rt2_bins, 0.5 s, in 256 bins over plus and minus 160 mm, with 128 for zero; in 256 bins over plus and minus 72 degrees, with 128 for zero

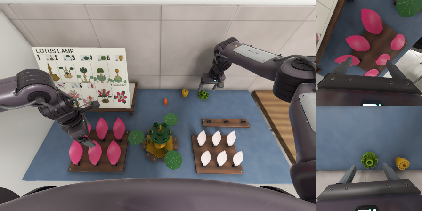R 657 -297 63, 10 1 -99, -7 100 0, 80. L 344 298 119, 1 0 -100, -87 -49 0, 104. Base. Head 0 54. Camera 128 1 627, 58 0 -81, 0 -100 0

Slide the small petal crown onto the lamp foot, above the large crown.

0 133 128 89 128 128 127 69 128 128 128 128 128 128 14 128 128 128 128 128
